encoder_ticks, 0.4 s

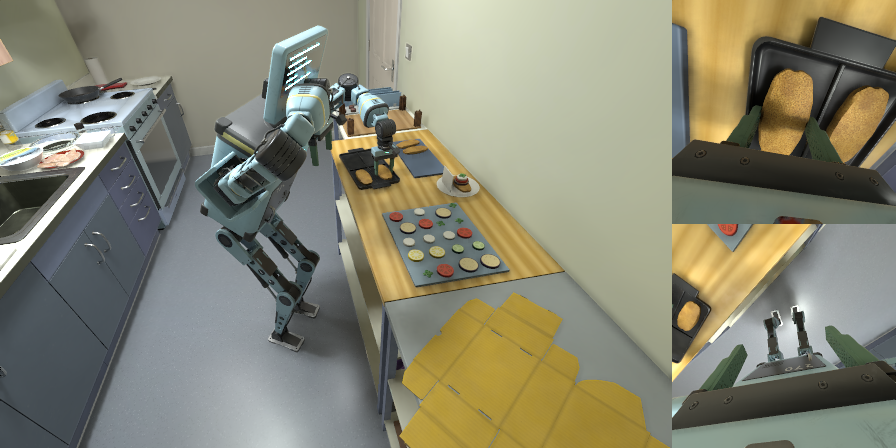R joints 154 21 -77 114 131 -98 100, 296 -45 306, 0 0 -100, 0 -100 0, 110. L joints -18 112 32 121 96 -69 -10, 412 375 26, 0 -1 -100, -81 -59 1, 61. Torso joints 391. Base. Camera 725 -986 823, -30 72 -62, 94 35 -6
3798,2292,1171,3347,3542,937,3180,110,1848,3322,2415,3424,3140,1263,1930,61,391,0,0,2048

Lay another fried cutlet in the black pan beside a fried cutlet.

3798,2292,1171,3347,3542,937,3180,110,1841,3324,2412,3423,3135,1271,1931,60,391,0,0,2048
